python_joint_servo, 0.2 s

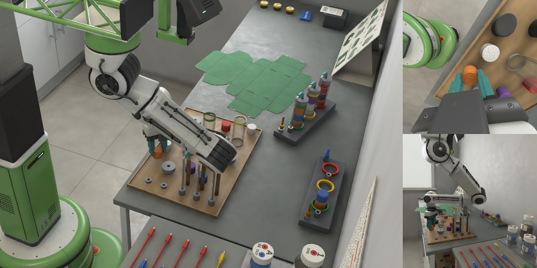R joints -9 55 -137 136 34 -90 24, 327 258 859, 0 0 -100, 68 74 0, 35. Torso joints 549. Base. Camera 939 -976 2121, -26 71 -65, 92 38 6
arm.servo_j([-0.156, 0.958, -2.394, 2.379, 0.592, -1.572, 0.411])
arm.gripper.move(0.035)
torso.move(0.549)
base.move(0.000, 0.000, 0.000)

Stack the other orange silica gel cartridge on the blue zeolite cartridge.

arm.servo_j([-0.076, 1.025, -2.309, 2.444, 0.686, -1.600, 0.405])
arm.gripper.move(0.031)
